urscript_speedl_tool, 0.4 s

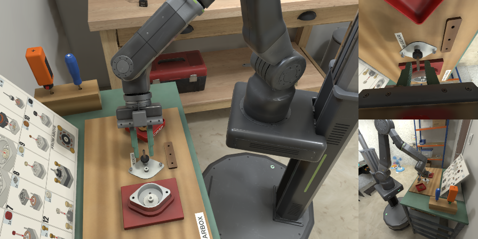R -93 641 487, 8 83 -55, 99 0 13, 26. Base. Camera 1564, 0 73 68, 100 0 0

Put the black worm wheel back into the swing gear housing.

speedl(in_tool([0.001, 0.001, 0.000, 0.02, 0.00, -0.01]), a=5)
rq_move(255)
set_base([0.000, 0.000, 0.000])
